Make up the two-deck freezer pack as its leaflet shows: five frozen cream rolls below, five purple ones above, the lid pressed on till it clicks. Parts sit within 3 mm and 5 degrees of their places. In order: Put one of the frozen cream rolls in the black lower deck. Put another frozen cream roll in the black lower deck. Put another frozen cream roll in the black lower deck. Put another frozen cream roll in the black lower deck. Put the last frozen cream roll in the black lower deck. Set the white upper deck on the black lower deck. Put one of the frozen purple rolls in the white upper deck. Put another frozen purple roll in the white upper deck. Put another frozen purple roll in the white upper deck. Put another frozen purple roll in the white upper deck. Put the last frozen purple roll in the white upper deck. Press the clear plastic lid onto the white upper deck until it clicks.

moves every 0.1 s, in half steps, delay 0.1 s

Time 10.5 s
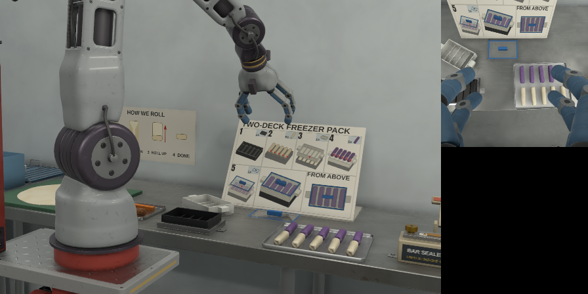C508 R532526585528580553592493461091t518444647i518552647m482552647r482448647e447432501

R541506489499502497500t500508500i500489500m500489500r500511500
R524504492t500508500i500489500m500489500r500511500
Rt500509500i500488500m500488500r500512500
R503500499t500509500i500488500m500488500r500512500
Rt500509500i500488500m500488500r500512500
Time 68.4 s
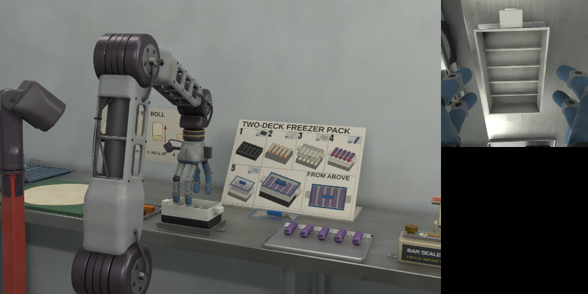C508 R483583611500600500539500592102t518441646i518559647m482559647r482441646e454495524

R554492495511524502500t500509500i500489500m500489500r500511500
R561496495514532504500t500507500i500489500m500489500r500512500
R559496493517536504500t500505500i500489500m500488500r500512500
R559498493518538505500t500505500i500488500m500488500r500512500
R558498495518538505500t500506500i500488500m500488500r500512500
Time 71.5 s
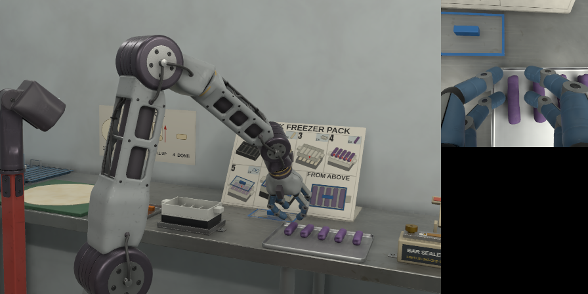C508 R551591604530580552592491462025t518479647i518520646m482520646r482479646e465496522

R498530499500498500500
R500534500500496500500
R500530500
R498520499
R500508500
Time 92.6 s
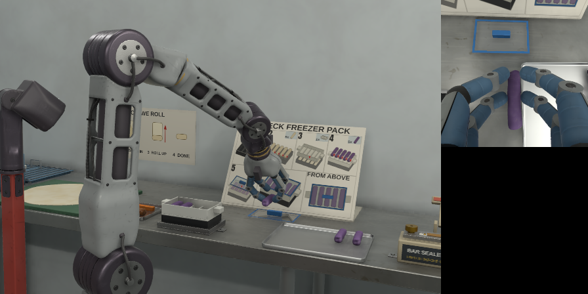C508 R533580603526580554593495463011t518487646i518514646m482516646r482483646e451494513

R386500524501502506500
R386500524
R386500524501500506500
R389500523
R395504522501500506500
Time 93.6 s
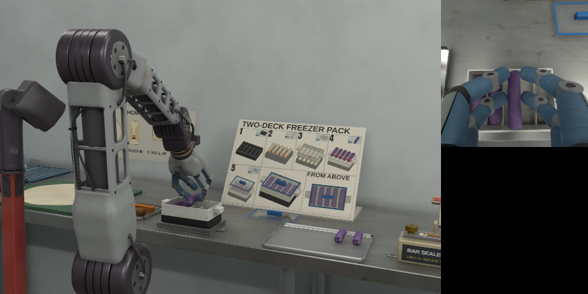C508 R484583613523581554593499462011t518487646i518514646m482516646r482483646e444496496

R497514501
hold
hold
hold
Rt500499500m500499499
Rt500496501i500503501m500501500r500499500
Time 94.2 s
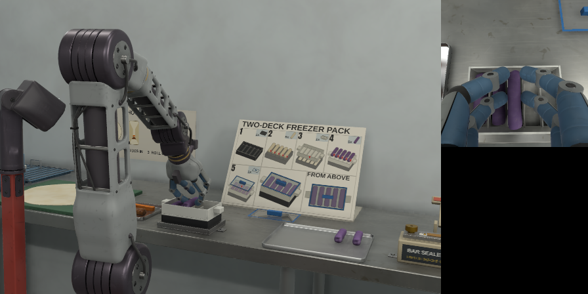C508 R484586613523581554593499462011t518487646i518514646m482516646r482483646e445495497

Rt500493501i500505501m500504500r500497500
Rt500493501i500506501m500505501
Rm500504500
R503498499
R506488499
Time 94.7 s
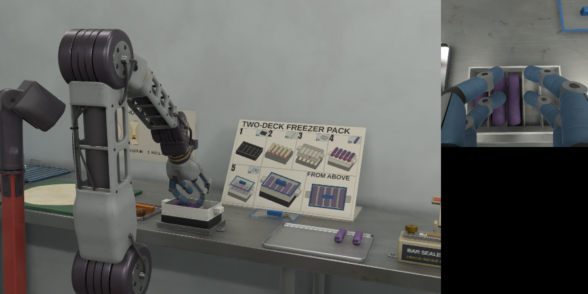C508 R484586613523581554593499462025t518479647i518520647m482520647r482480646e445495497

R514476497
R543470490
R576474483500502500500
R604482477499502497500
R616494473498502496500
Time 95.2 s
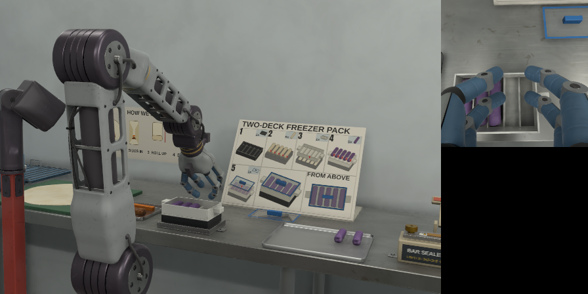C508 R494580611523581554592500462026t518479647i518521647m482521646r482480646e443496496

R620500471499502494500
R620500471499504494500
R620500471499504494500
R621500472
R621500472499502494500
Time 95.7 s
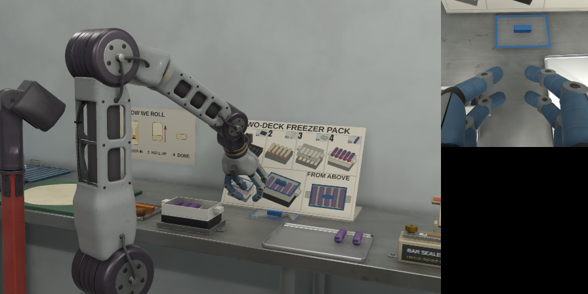C508 R524580604526580553592496460026t518479647i518521647m482521646r482480646e445495506

R621500472499504494500
R620502471499504494500
R621502472499504494500
R620500471
R619502472499504494500
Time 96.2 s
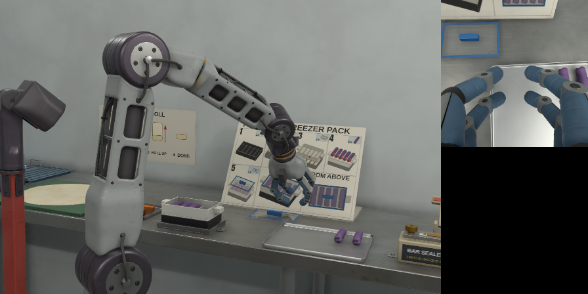C508 R552580597530580552591494458026t518479647i518521647m482521646r482480646e459495517

R613514474
R602528476499502494500
R574542482
R545550489499502497500
R519544496
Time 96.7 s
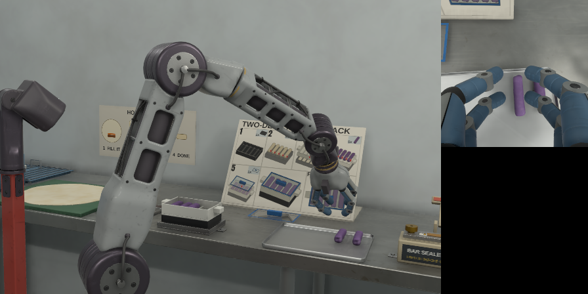C508 R579586591533579551590490457026t518479647i518521647m482521646r482480646e477499523

R506532499
R500514500
R500506500
hold
R500500500
hold
R502504501500498500500
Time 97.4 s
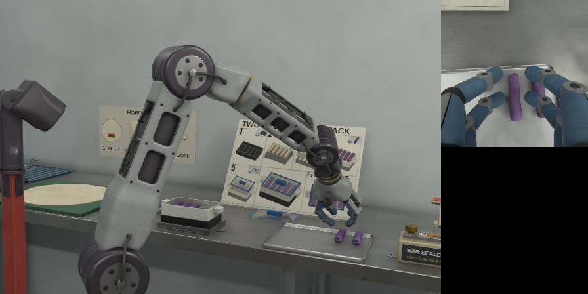C508 R581591591534579551589490456026t518479647i518521647m482521646r482480646e481500525

R503510502500496500500
R505522503500494500500
R503532502501492498500
R502534501500492500500
R500526500
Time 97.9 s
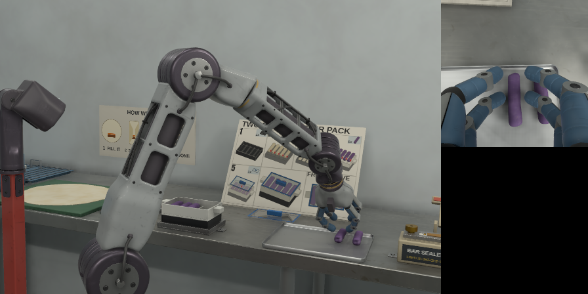C508 R581596591532579553591490461026t518479647i518521647m482521646r482480646e484502525

R500514500
hold
R498502499
hold
hold
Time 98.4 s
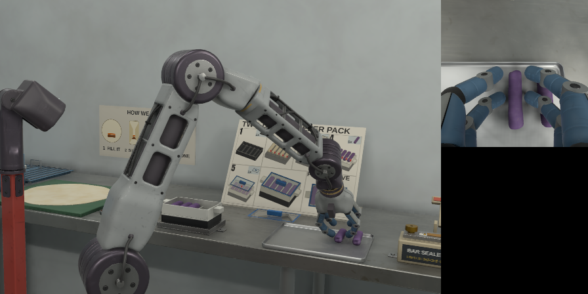C508 R581599591531579553592490462026t518479647i518521647m482521646r482480646e486502526

R502502501
hold
R500502500
Rr500499501
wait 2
Rt500504500i500496500m500497500r500502500
R502502501502500501500t500506500i500495500m500495500r500505500
R502500501502500504500t500506500i500495500
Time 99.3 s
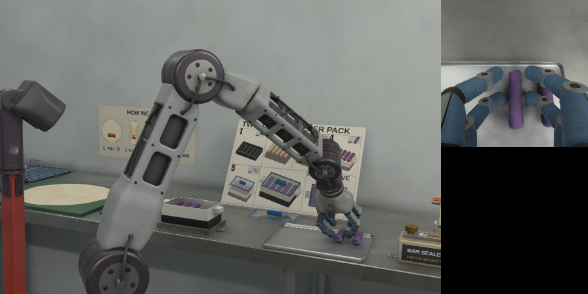C508 R581599591531579553592490462024t518480647i518520647m482520646r482480647e486502526

Rt500505500i500495500m500495500r500505500
R500500500t500502499i500497499m500498499r500502499
Rm500498499
Ri500499500m500496500r500503500
Rr500504500
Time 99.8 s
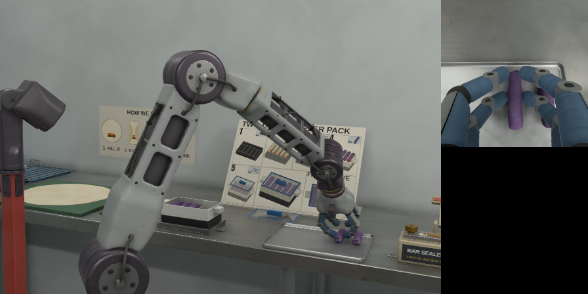C508 R581599591529579554592492462011t518486646i518514646m482517646r482483646e487503526

R500492500t500500501m500495500r500505500
R500480500m500495499r500505499
R497458501m500494498r500506499
R492440502
R475422505m500494498r500506498
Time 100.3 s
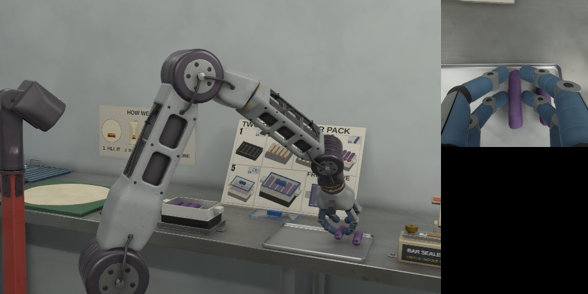C508 R581595591529579554592492462011t518486647i518513647m482516648r482484648e485502525

R454422508501500503500m500493498r500507498
R425440516
R402468522501500503500r500507498
R387488526501500503500m500493497r500507497
R384498524499500504500m500492497
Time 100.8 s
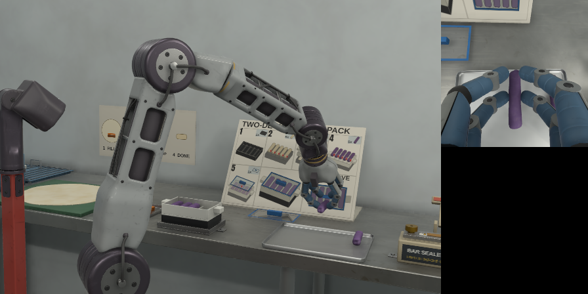C508 R567580594529579554592493462011t518486647i518513647m482515647r482485648e470497521

R384500524r500508497
R384500524501498503500r500508497
R385500525502498504500m500492497
R385500525
R383500526499500504500r500509497
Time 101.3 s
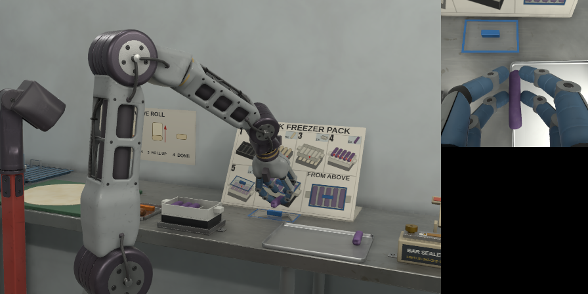C508 R538580600527580554592495462011t518486647i518513647m482515647r482485647e452494513

R383500526499500504500m500492497
R385500525501498506500m500491497r500509496
R386500524
R389502523r500509496
R396506523501500503500
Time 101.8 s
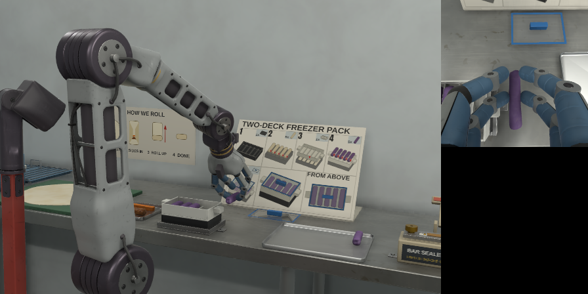C508 R509580606524580554592498462011t518486647i518513647m482514647r482486647e442495501

R417516517499500504500
R441526514m500490497r500509497
R468528508
R486522503m500490496r500510496
R497512501
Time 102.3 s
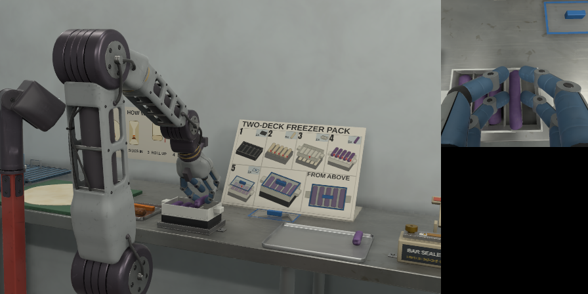C508 R490584610523581554592499462011t518486647i518513647m482514647r482486647e443496496

Rm500490496r500510496
hold
hold
Rt500497500i500503500m500494497r500507497
Rt500494500i500507500m500498497r500503497
Rt500493500i500507500m500500497r500501497
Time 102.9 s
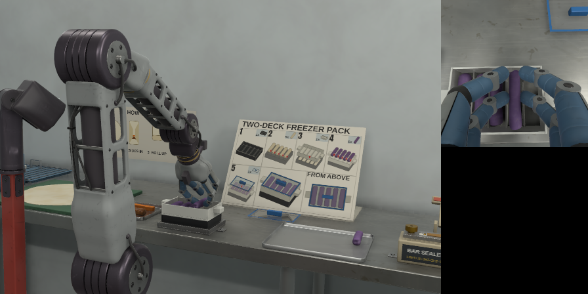C508 R490586610523581554593499462012t518486647i518514647m482514647r482486647e443495497

Rm500501498r500499498
Rr500499499
Rm500501500r500498500
R503490499m500502500r500498500
R511478498m500503500r500497501
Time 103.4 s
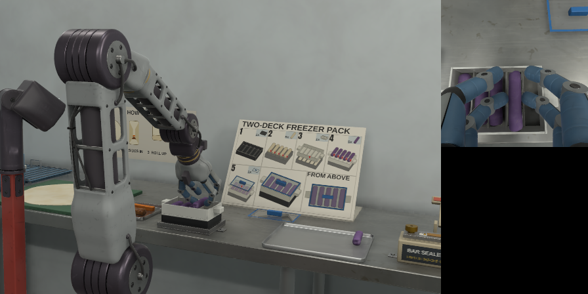C508 R490586610523581554593499462026t518479647i518521647m482516645r482483645e443495497

R538470489m500504502r500497502
R569472483r500497502
R594482478501500498500
R607494475
R614498472499502497500
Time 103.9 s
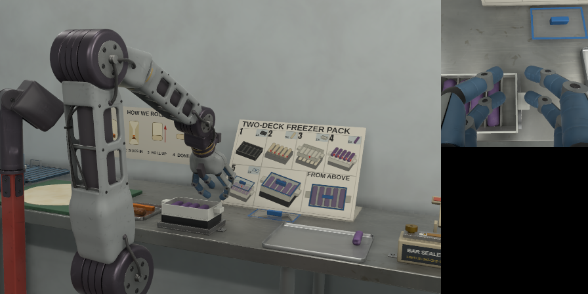C508 R499580608523581555593500462026t518479647i518521647m482521646r482480647e441495498

R614500472499502494500
R614500472
R614500472
R614500472498500496500
R613502474499500494500
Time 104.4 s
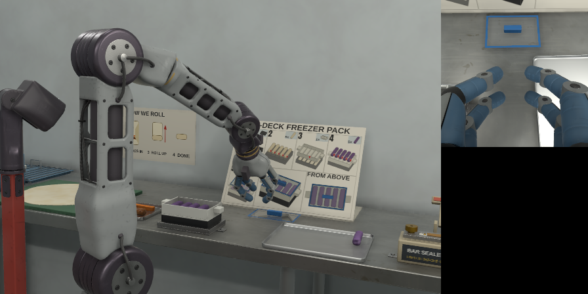C508 R528580601525580555592498462026t518479647i518521647m482521647r482479647e448494510

R613502474
R614500472501502496500
R614500472
R612500471498502496500
R613502474
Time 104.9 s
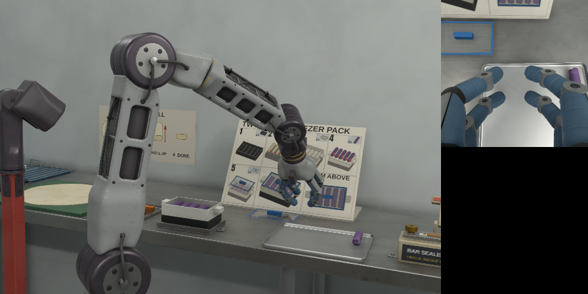C508 R559580594527580554592495462026t518479647i518521647m482521647r482479647e464496519

R611504473501500496500
R605518475501500496500
R589530477
R562546486499502497500
R537550491
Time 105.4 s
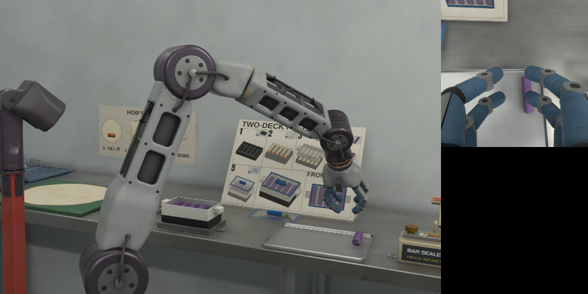C508 R586583588529579554592493462026t518479647i518521647m482521647r482479647e484501523

R515542495
R506528499
R500512500
hold
hold
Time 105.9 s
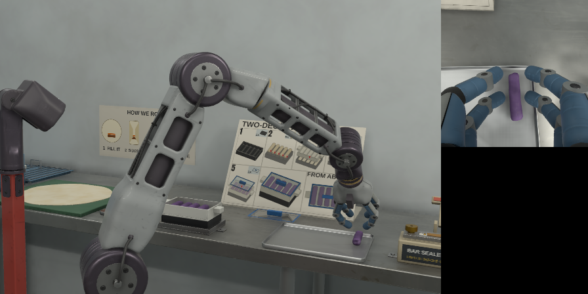C508 R591591586530579554592492461026t518479647i518521647m482521647r482479647e490504524

R502506504500498500500
R504516505500494500500
R504528505500492500500
R502534501500492500500
R502530501500494500500
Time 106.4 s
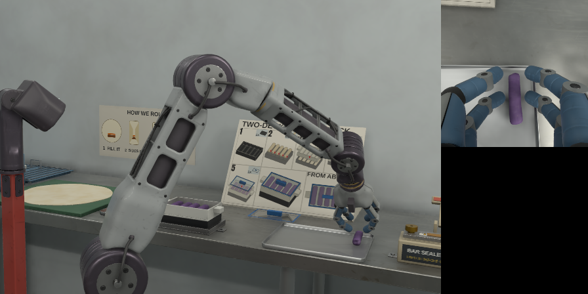C508 R591594587528579554593492464026t518479647i518521647m482521647r482479647e492505525

R500522500
hold
hold
R500500500
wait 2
R501500498502500501500t500505500i500496500m500496500r500504500
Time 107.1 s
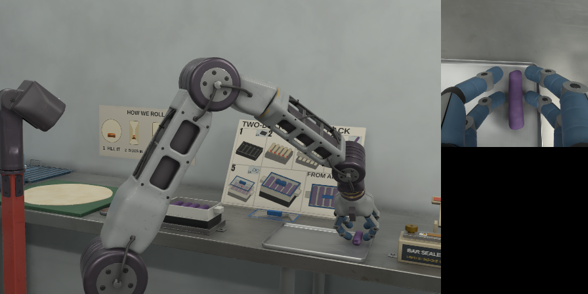C508 R591599587527579555594492466026t518479647i518521647m482521647r482479647e495506526

R503500499502500504500t500506500i500495500m500495500r500505500
R503502499t500506500i500495500m500495500r500505500
Rt500504500i500495500m500495500r500505500
Rt500502499i500498499m500497499r500503499
hold
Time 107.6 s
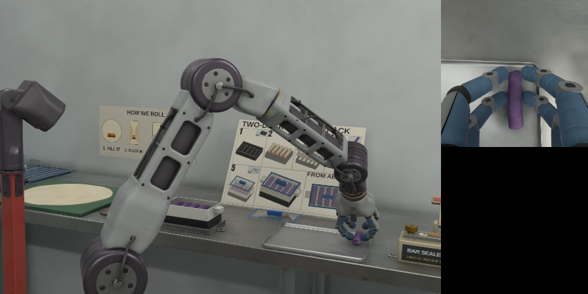C508 R591599587525579556594494466013t518486647i518515647m482517647r482484647e496506526

Ri500499500m500496499r500503499
R500498500r500504500
R500490500m500495500
R500478500r500505499
R497458501m500494499
R492438502r500506498
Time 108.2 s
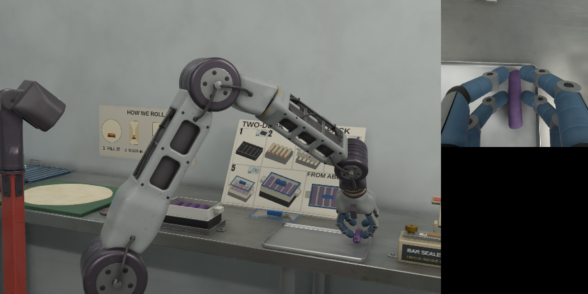C508 R591596587525579556594494466011t518486646i518514647m482516648r482484648e495506525

R472420506m500494498r500506498
R447420511m500494498r500507498
R417442520498502499500
R396474523m500493497
R384492527498502499500r500507497
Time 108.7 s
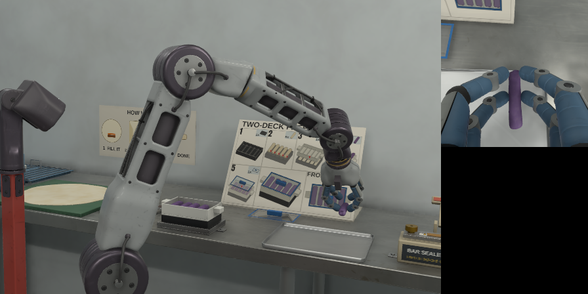C508 R579580590526579555594493466011t518486646i518514647m482515648r482485647e482500523

R381496525m500493497r500508497
R380500526498502499500
R380500526m500493497r500508497
R380500529
R381500527498500499500m500492497r500509497
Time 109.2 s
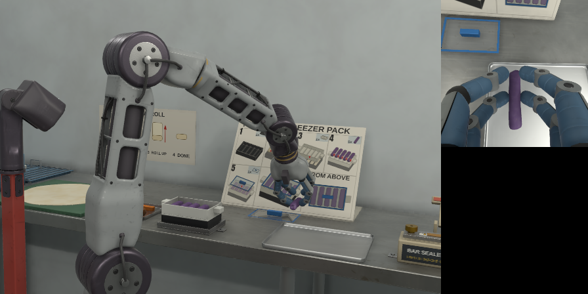C508 R549580596528579554593491464011t518486646i518514647m482514647r482485647e459495517

R381500528498502499500
R380500526
R380498526
R383500526500500500500
R387500526498502499500m500491497r500509496
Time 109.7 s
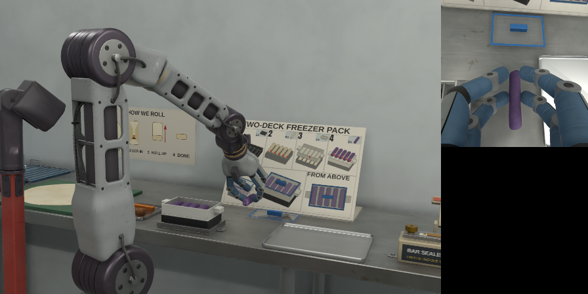C508 R519580603530579553592490463011t518486646i518514647m482514647r482486647e443495505

R393502525
R410508520r500510496
R431516514
R460520510m500490497
R481520504
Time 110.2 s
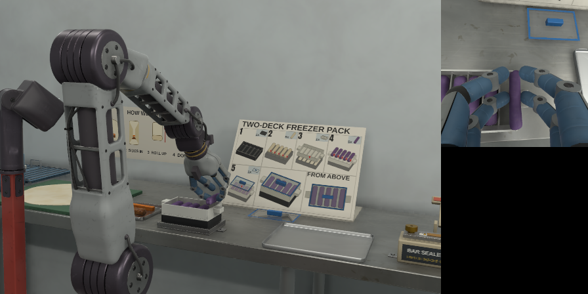C508 R497582608531580552592488462011t518486646i518514647m482514647r482486647e442496495

hold
Rr500510497
Rm500490497
hold
Rr500511496
Rt500496501i500504500m500494497r500506497
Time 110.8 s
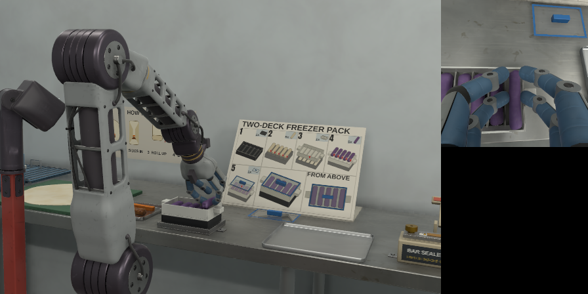C508 R496584608531580552592489462011t518486646i518514647m482514647r482486647e442496496

Rt500493501i500507500m500499497r500502497
Rm500500497r500500497
Rt500496500m500501497r500500497
Rm500501498r500499498
Rm500502500r500498500
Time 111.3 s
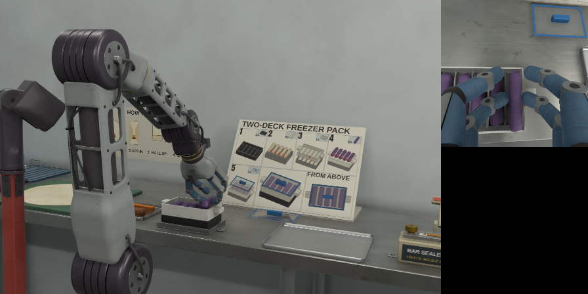C508 R496584608531580552592489462025t518479647i518520647m482516644r482484644e442496496

R500494500m500502501r500498501
R500480500m500503502r500497502
R500472500m500503502r500497502
R500470500
R500480500r500498501
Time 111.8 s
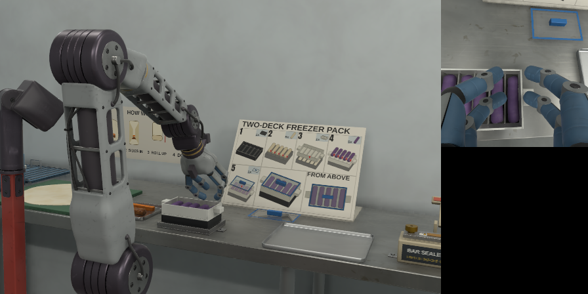C508 R496580608531580552592489462025t518479647i518520647m482520646r482481646e442496494

R500490500
hold
hold
hold
R510500507t500497500i500503500m500504500r500497500
R523500515t500493500i500507500m500507500r500493500
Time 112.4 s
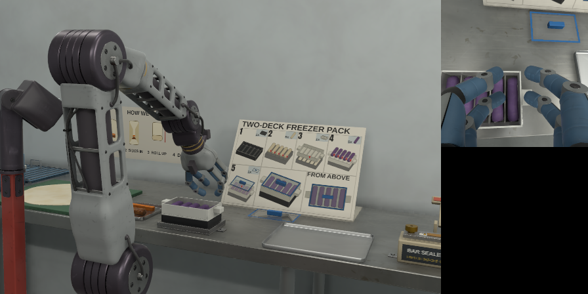C508 R496578608531580552592489462025t518479647i518521647m482520646r482479647e441496493

R546502532502500501500t500491500i500510500m500510500r500490500
R564502544503500502500t500489500i500512500m500511500r500489500
R582504554504500505500t500491500i500510500m500510500r500490500
R590504559505500503500
R595504563505500503500
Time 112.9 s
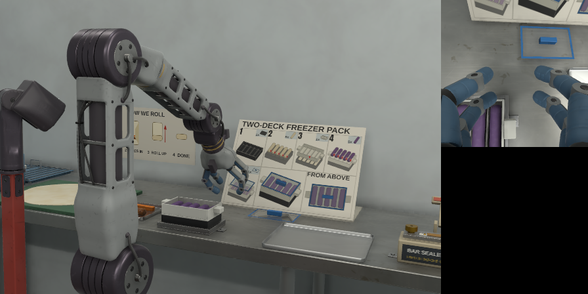C508 R508578616529579553592491462050t518467647i518533647m482533647r482467647e446495506

R595504563505500503500
R595504563507500504500i500501500
R593508563508500503500
R586518559508500503500
R574532548
